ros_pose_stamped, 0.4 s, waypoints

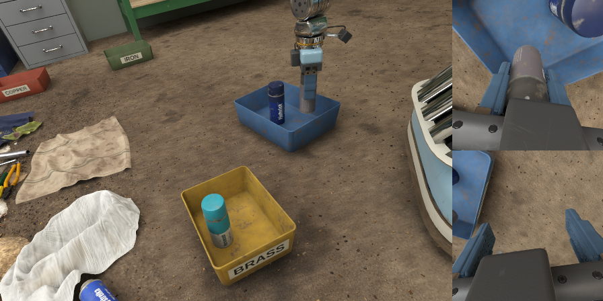R 539 -406 262, 0 0 -100, 0 -100 0, 94. L 498 -172 128, 0 1 -100, 26 -97 -1, 44. Camera 423 534 484, 36 -71 -61, -93 -34 -15
right_pose: {position: {x: 0.5393, y: -0.4059, z: 0.2617}, orientation: {x: 1.000, y: 0.001, z: -0.001, w: 0.000}}
right_gripper: {position: 0.0940}
left_pose: {position: {x: 0.4981, y: -0.1716, z: 0.1277}, orientation: {x: -0.992, y: -0.129, z: -0.001, w: 0.003}}
left_gripper: {position: 0.0437}

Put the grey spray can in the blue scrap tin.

right_pose: {position: {x: 0.5392, y: -0.4055, z: 0.2616}, orientation: {x: 1.000, y: 0.000, z: 0.000, w: 0.000}}
left_pose: {position: {x: 0.4974, y: -0.1862, z: 0.0696}, orientation: {x: -0.991, y: -0.133, z: -0.003, w: -0.001}}
left_gripper: {position: 0.0378}
